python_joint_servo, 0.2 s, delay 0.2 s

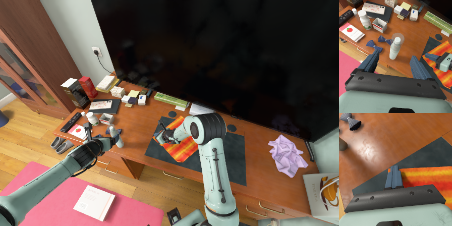R joints -3 35 -16 112 134 21 12, 483 -184 21, 65 26 -71, 38 -92 1, 0. L joints 16 18 36 113 94 -18 57, 473 68 209, 67 -29 -69, -39 -92 0, 85. Torso joints 285. Camera 24 -36 804, 57 -30 -76, -47 -88 0
right.servo_j([-0.053, 0.616, -0.272, 1.953, 2.336, 0.375, 0.216])
right.gripper.move(0.000)
left.servo_j([0.273, 0.310, 0.635, 1.974, 1.649, -0.307, 1.001])
left.gripper.move(0.085)
torso.move(0.285)

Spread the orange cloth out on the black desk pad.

right.servo_j([0.028, 0.563, -0.180, 2.051, 2.049, 0.392, 0.254])
left.servo_j([0.273, 0.311, 0.635, 1.974, 1.650, -0.308, 1.000])
